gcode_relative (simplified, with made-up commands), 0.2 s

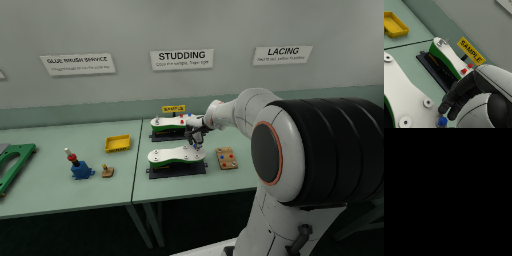R 581 -7 145, 0 -1 -100, 97 22 0, 22, tips 22 45 177, 34 88 178, 9 88 177, -14 57 94, -30 55 85. Base. Camera 23 138 761, 73 -17 -67, -22 -97 0

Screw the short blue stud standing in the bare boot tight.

G91 G1 X0.6 Y-0.2 Z-0.4 A0.3 B-0.1 C9.6 S21.7
